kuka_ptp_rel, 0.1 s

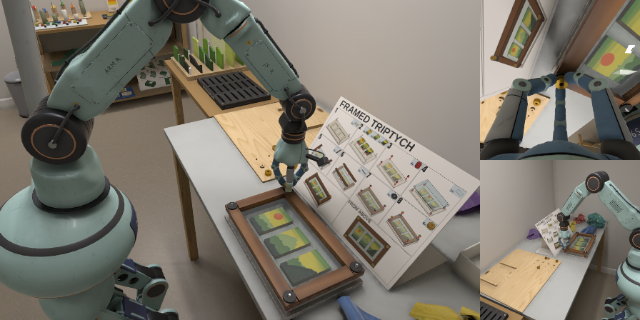R joints 13 34 99 3 38 167, 484 -119 874, 0 0 -100, -100 5 0, 15, tips 0 -14 146, 15 8 146, -13 9 147. Torso joints 275. Base. Camera 63 -712 1478, 34 73 -59, 91 -42 -1

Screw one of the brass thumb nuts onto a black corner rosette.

GRIP(1.6)
SET_thumb({thumb_x 0.0, thumb_y -7.0, thumb_z 3.0})
SET_index({index_x 9.0, index_y 3.0, index_z 4.0})
SET_middle({middle_x -8.0, middle_y 5.0, middle_z 4.0})
